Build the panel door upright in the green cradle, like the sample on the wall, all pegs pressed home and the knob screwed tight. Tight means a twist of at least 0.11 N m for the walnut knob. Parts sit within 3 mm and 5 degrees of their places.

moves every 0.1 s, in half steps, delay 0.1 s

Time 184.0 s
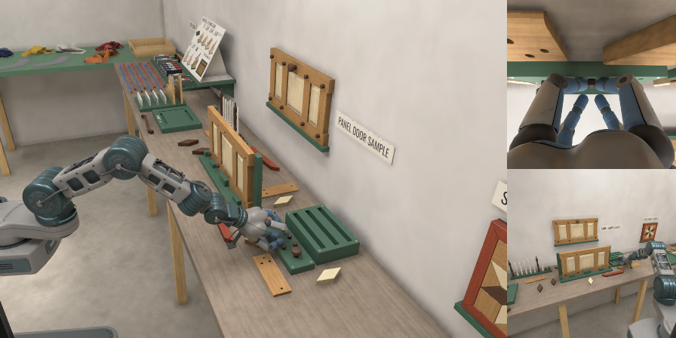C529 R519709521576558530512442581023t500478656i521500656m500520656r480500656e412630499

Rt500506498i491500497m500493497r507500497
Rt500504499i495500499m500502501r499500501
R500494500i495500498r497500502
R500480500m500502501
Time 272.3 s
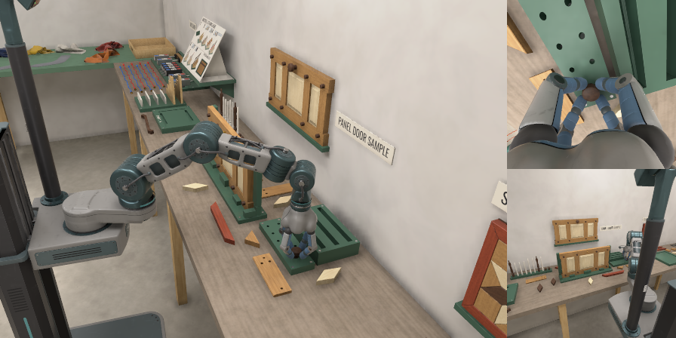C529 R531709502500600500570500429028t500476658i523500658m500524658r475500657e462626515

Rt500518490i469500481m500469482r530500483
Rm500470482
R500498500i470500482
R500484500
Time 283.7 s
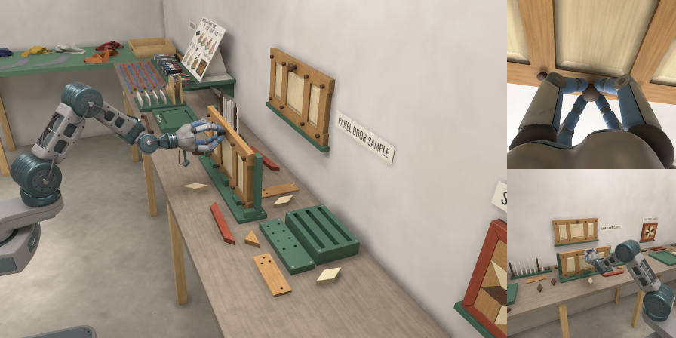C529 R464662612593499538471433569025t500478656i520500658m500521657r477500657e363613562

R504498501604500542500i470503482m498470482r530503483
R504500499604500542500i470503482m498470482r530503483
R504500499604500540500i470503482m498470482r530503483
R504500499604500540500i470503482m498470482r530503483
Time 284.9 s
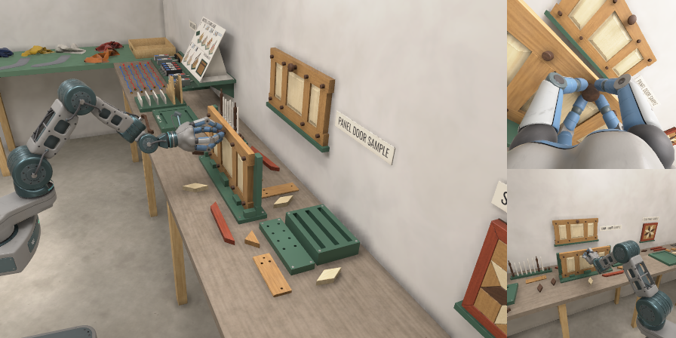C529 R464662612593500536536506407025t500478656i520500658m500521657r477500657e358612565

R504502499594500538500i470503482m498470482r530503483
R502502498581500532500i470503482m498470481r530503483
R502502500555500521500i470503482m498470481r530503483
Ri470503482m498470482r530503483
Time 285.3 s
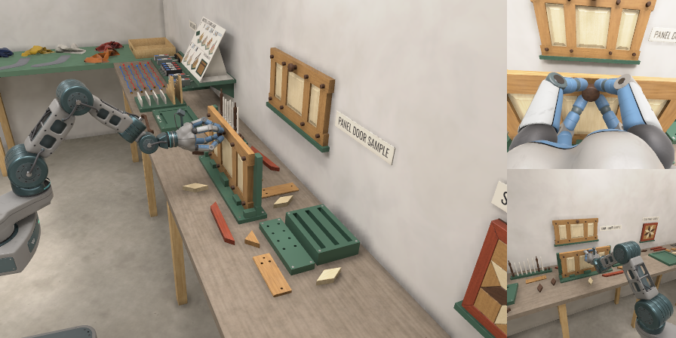C529 R464662612593500537525572435025t500478656i520500658m500521657r477500657e357612565

Ri470503482m498470482r530503483
R502500500500500500500i470503482m498470482r530503483
Rt500514494i473502484m498472484r527502485
R504500501t500506497i487501494m499487494r513501494
R504502503t500499500i501500500m500501500r499500500
R504502503480500490500t500497500i503500500m500503500r497500500
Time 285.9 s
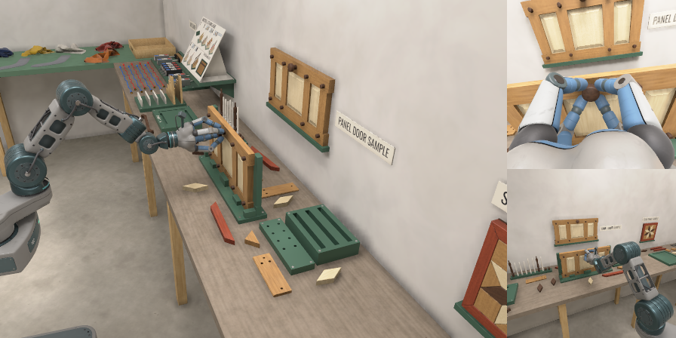C529 R464662612593500537522579443026t500477656i521500658m500522657r476500657e357613565

R504502503449498478500t500496500i504500500m500504500r496500500
R504502503424500469500
R502500500409500464500r499500500
R498498500402500461500
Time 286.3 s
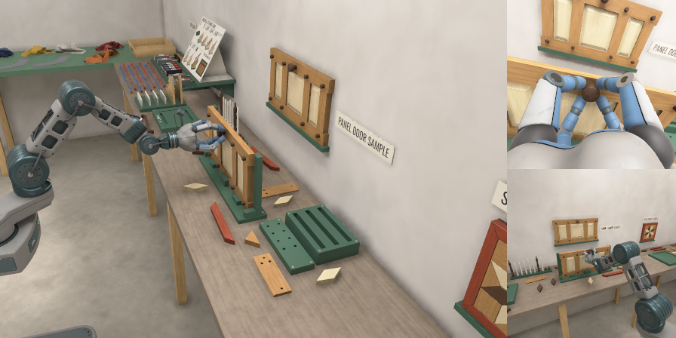C529 R465662612593499537533545417034t500473657i525500658m500526657r472500657e358613565

R500500498400500460500t500501500
R500500500398500460500t500500501i503500500m500502500
R500500502398500460500r499500500
R500500500400500458500
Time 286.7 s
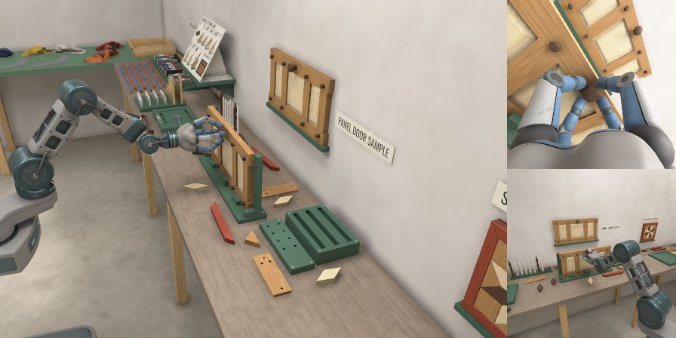C529 R464662612593500537535466413035t500473657i526500658m500527657r473500657e360612564

R500500498400500458500t500499500
R500500500400500460500
R500500500400500460500t500499500
R500500500400500460500
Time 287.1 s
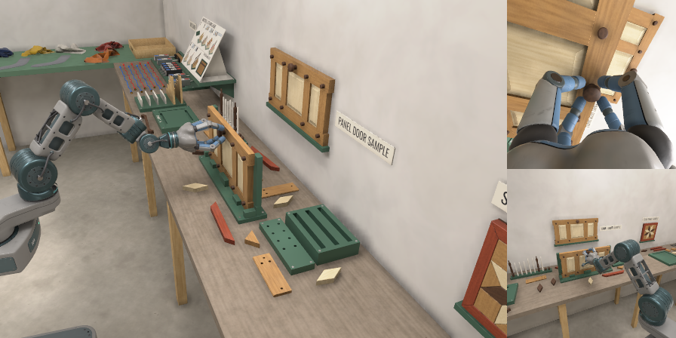C529 R464662612593500537515408463037t500472657i528500658m500528657r472500657e361612564

R500500500400500460500
R500500500400500458500
R500500500400500458500
R500500500400500460500
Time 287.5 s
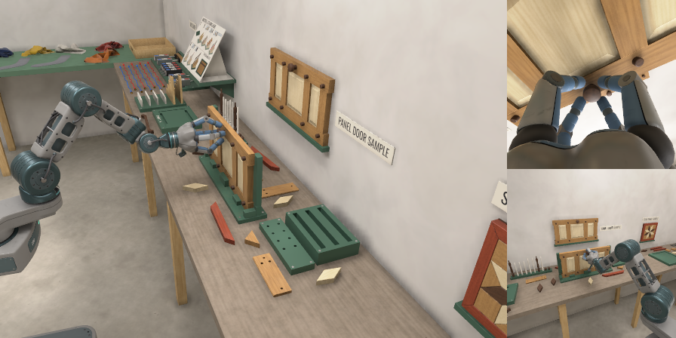C529 R464663612593500537485408536037t500472657i528500658m500528657r472500657e363613562

R500498500400502460500
R500498500400500458500
R500500500400500460500
R500500498400500460500
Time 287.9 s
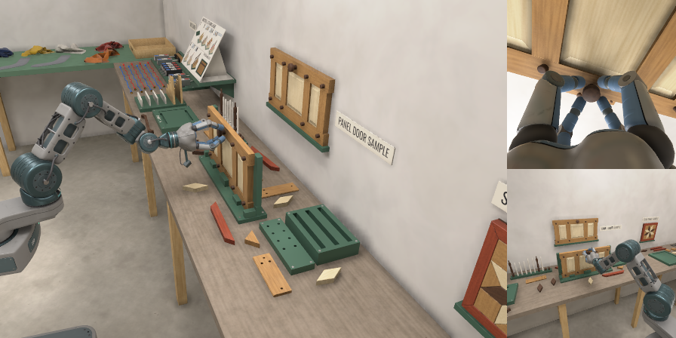C529 R464662612593500537465465587037t500472657i528500658m500528657r472500657e364613561

R500500500400500458500
R500500500400500458500
R500500500400500458500
R500500500400500460500
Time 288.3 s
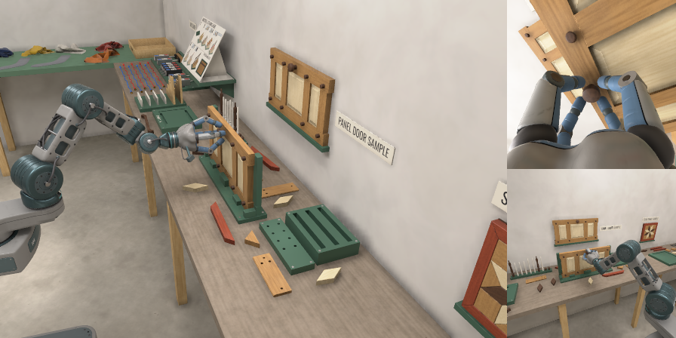C529 R464662612593500537467544583037t500472657i528500658m500528657r472500657e364614560

R500500498400502460500
R500500500400500458500
R500498500400500458500
R500498500408500462500
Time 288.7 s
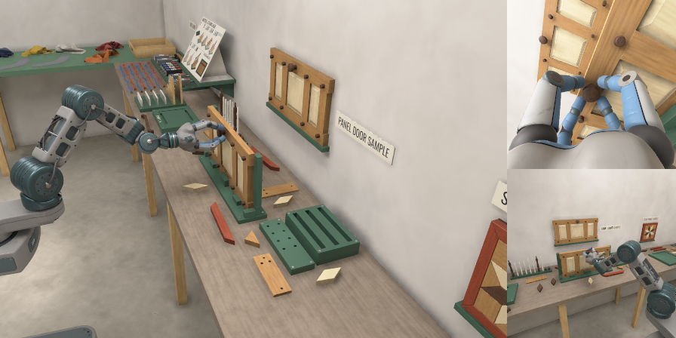C529 R464662612593500537489595528037t500472657i528500658m500528657r472500657e365615559

R500500500421500469500
R500502500449500480500
R500500500479500492500
hold
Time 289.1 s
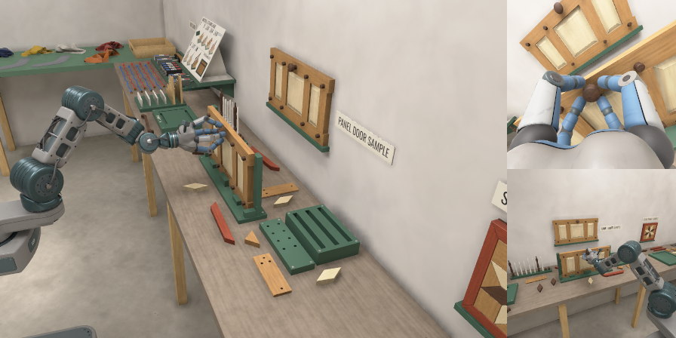C529 R464662612593500537508598480037t500472657i528500658m500528657r472500657e365615559

hold
Rt500502500i497500499m500498500r502500500
Rt500505500i494500499m500495500r504500500
Ri494500500r504500500
Rt500505500i495500500m500495500r504500500
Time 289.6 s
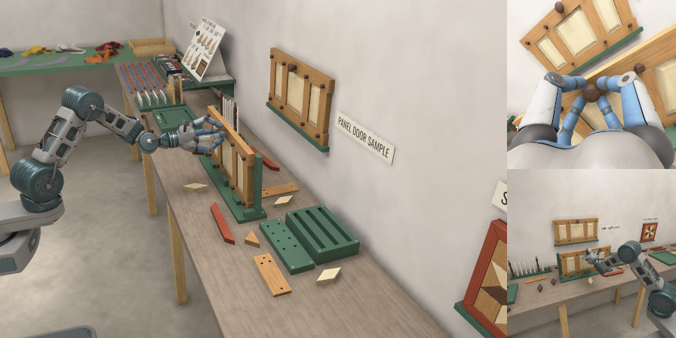C529 R464662612593500537509597479032t500475657i525500657m500525657r474500657e365615559

Rt500501500i501500500m500499500r504500500
Rt500502499i496500499m500497499r503500499
Rt500510496i485500493m500485493r514500494
Rt500515492i476500488m500477488r521500489
Rt500514493i478500489
Ri479500489m500479489
Rr519500490
R500500500521500508500
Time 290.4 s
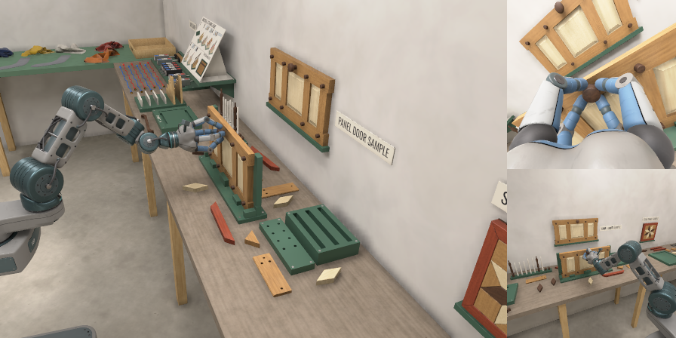C529 R464662612593500537509598480026t500478657i522500657m500523657r477500657e365615559

R500500500551500520500
R500500500578500531500i479500489r520500490
R500500500592500538500t500515493i476500487m500476487r523500488
R500500500600500540500t500517491i473500484m500473484r526500485
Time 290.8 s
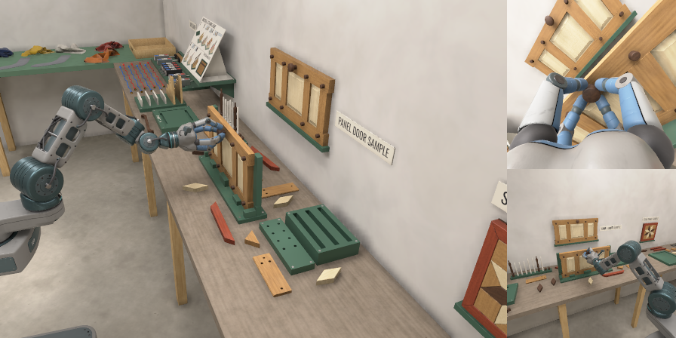C529 R465662612593500537495599513026t500478657i522500657m500523657r477500657e365615559

R500500500602500540500t500518490i471500483m500471483r527500484
R500500500602500542500
R500500500602500542500t500518491m500472484
R500500500602500540500
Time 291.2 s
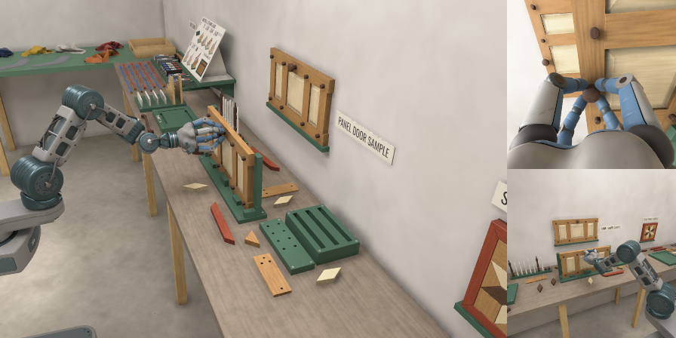C529 R465662612593500537470558576025t500478656i522500657m500522657r477500657e365614560

R500500500602500540500
R500500500602500542500
R500500498604500542500
R500500498602500540500
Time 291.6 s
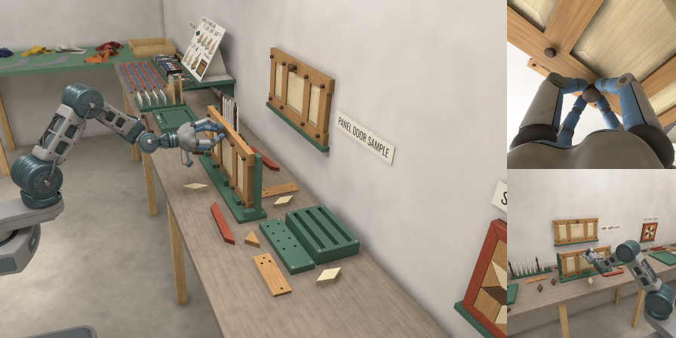C529 R465662612593500537464480591025t500478656i522500657m500522657r477500657e364614561

R500500498602500540500
R500500500602500542500
R500500498602500542500
R500500498602500540500
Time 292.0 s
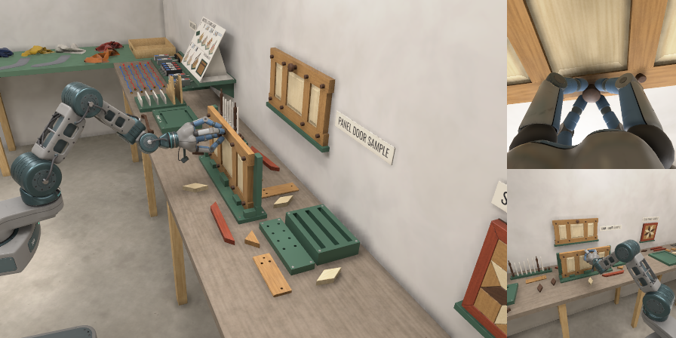C529 R465662612593500537481414548025t500478656i522500657m500522657r477500657e363613562

R500500498602500540500
R500500500602498542500
R500500498602500542500
R500500498602500542500
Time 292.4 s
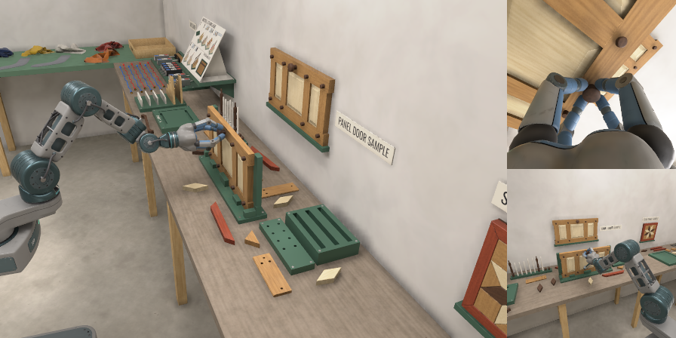C529 R465662612593500537510404474025t500478656i522500657m500522657r477500657e362612563

R500500500602500540500
R500500498602500540500
R500500500602500542500
R500500498602500542500
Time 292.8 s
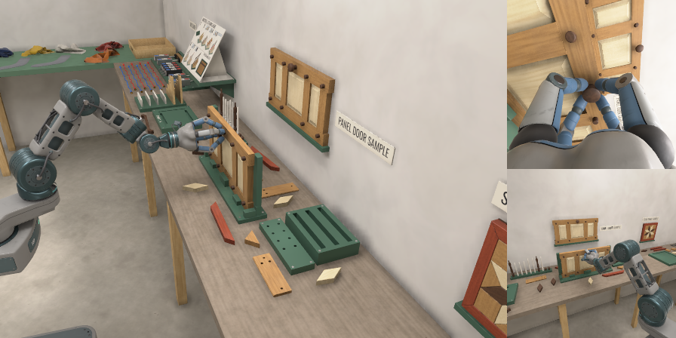C529 R465662612593499537533455417025t500478656i522500657m500522657r477500657e361612564

R500500498602500540500
R500502500602500540500
R500502500602500542500
R500500500594500538500
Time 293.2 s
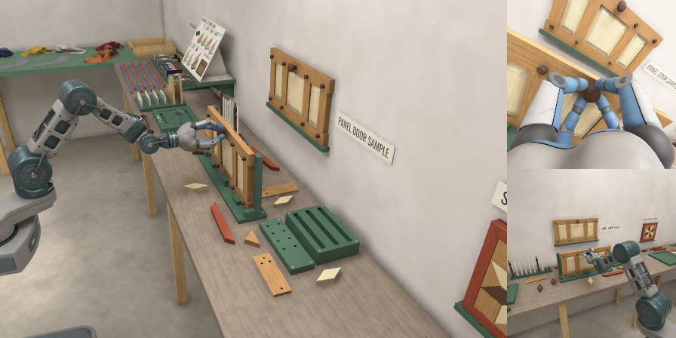C529 R465662612593499537535535413025t500478656i522500657m500522657r477500657e359613565

R500500500580500531500
R500500500551500520500
R500500500523500508500
Rt500517492i472500484m501472484
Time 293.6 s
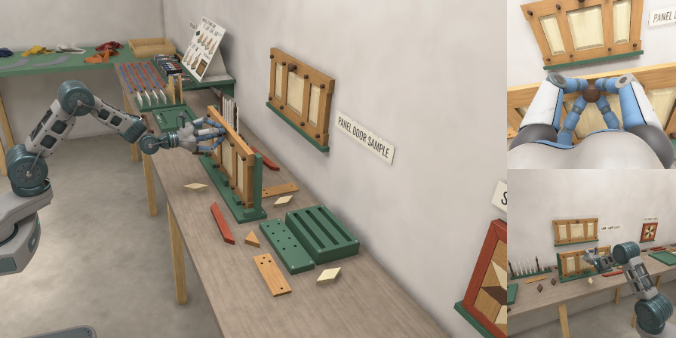C529 R465662612593500537521583448025t500478656i522500657m500522657r477500657e357613565

Rt500512495i479500489m501480490r519500490
Rt500511495i481500490m501482491r517500491
Rt500505498i491500496m500492496r508500496
Rt500500499i501500500m500501500r499500500
Rt500498500i502500500m500502500r498500500
Rt500497500i503500500m500503500r497500500
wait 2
